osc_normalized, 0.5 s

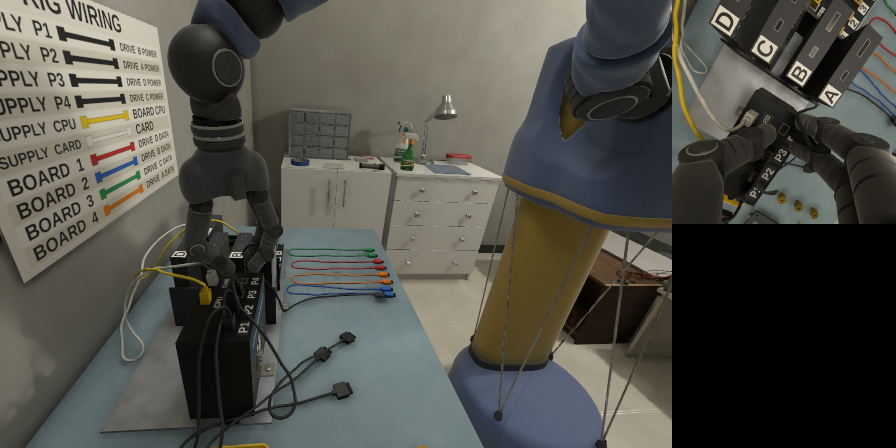R 381 -1006 983, -11 5 -99, -52 85 10, 17, tips 0 -20 177, 15 22 179, -15 17 178. Base. Camera 787 -901 1231, -91 9 -41, 7 100 7

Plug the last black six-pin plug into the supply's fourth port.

[0.008, -0.009, -0.005, -0.064, -0.101, -0.503, 1.00, 0.000, 0.051, 0.000, 0.000, -0.037, 0.003, 0.000, -0.059, -0.006, 0.000, 0.000, 0.000]
